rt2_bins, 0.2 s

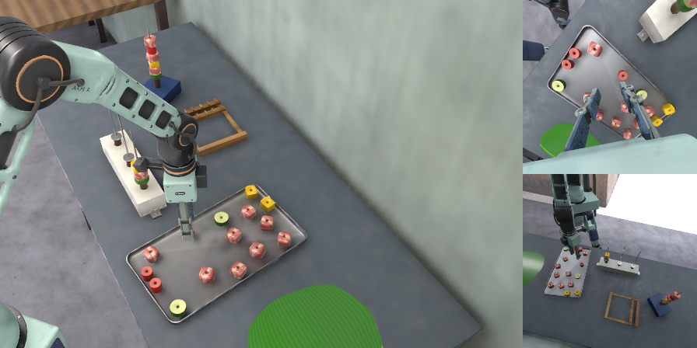R 446 -166 108, 0 0 -100, 92 39 0, 45. Base. Camera -187 -550 1042, 65 22 -73, 33 -95 1

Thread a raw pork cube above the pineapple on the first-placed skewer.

0 105 104 116 128 129 109 172 128 128 128
